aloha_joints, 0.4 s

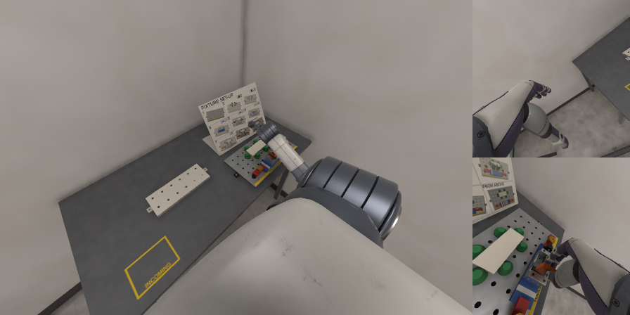R joints -10 33 22 108 -2 -99 73, 362 -579 122, 0 -2 -100, 0 -100 2, 6, tips 15 35 125, 24 56 126, 6 56 125, -10 43 55, -22 42 51. L joints -33 71 82 117 89 -103 9, 332 511 484, 0 0 -100, -100 0 0, 96, tips 15 12 123, 21 -106 124, 4 -106 125, -13 -107 122, -28 -104 102. Torso joints 874. Base. Head -45 50. Camera 105 -54 721, 45 -45 -77, -71 -71 0
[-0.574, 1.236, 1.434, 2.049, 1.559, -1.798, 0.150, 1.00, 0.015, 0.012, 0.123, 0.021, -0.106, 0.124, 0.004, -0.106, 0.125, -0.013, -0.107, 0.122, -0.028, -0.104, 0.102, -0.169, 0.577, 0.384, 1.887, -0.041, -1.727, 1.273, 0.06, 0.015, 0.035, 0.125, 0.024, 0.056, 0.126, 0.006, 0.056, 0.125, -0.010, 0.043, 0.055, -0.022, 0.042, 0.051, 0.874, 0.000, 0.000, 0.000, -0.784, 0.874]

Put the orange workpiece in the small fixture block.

[-0.574, 1.236, 1.434, 2.050, 1.559, -1.798, 0.150, 1.00, 0.015, 0.012, 0.123, 0.021, -0.106, 0.124, 0.004, -0.106, 0.125, -0.013, -0.107, 0.122, -0.028, -0.104, 0.102, -0.176, 0.574, 0.389, 1.886, -0.037, -1.713, 1.271, 0.00, 0.017, 0.048, 0.120, 0.022, 0.049, 0.124, 0.006, 0.050, 0.123, -0.010, 0.044, 0.055, -0.022, 0.042, 0.051, 0.874, 0.000, 0.000, 0.000, -0.781, 0.874]
